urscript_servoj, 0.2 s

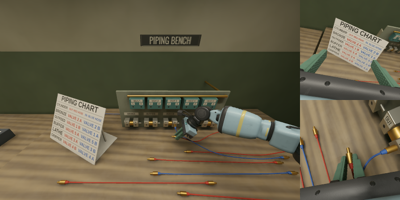R joints 104 40 -97 82 109 -57 -46, 577 -160 928, 8 49 -87, 98 -17 -1, 15. L joints 82 129 -45 123 121 -41 -5, 360 516 1251, 83 -9 -55, -11 -99 0, 110. Torso joints 461. Base. Camera 170 0 1403, 87 0 -49, 0 -100 0
servoj([1.8125, 0.6983, -1.6850, 1.4251, 1.8997, -0.9936, -0.8039]) # right
rq_move(221) # right
servoj([1.4246, 2.2537, -0.7877, 2.1540, 2.1044, -0.7218, -0.0807]) # left
rq_move(0) # left
set_torso([0.461])
set_base([0.000, 0.000, 0.0000])

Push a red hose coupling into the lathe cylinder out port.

servoj([1.8412, 0.7484, -1.7135, 1.5159, 1.8141, -0.9215, -0.5736]) # right
rq_move(255) # right
